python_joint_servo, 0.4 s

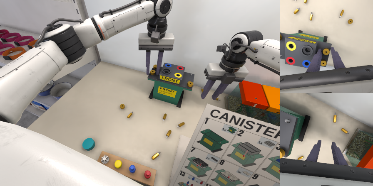R joints 89 14 -96 53 -87 85 23, 601 -128 78, 0 0 -100, 28 -96 0, 39. L joints 87 21 -74 65 81 -102 65, 576 149 157, 0 0 -100, -37 93 0, 34. Torso joints 393. Base. Head 23 49. Camera 142 31 509, 61 26 -75, 39 -92 0
right.servo_j([1.562, 0.252, -1.673, 0.930, -1.517, 1.482, 0.393])
right.gripper.move(0.039)
left.servo_j([1.513, 0.365, -1.292, 1.133, 1.411, -1.779, 1.127])
left.gripper.move(0.034)
torso.move(0.393)
base.move(0.000, 0.000, 0.000)
head.move(0.400, 0.849)

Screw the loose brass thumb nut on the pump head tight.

right.servo_j([1.560, 0.252, -1.674, 0.931, -1.518, 1.480, 0.394])
left.servo_j([1.498, 0.362, -1.268, 1.136, 1.389, -1.790, 1.968])
torso.move(0.395)
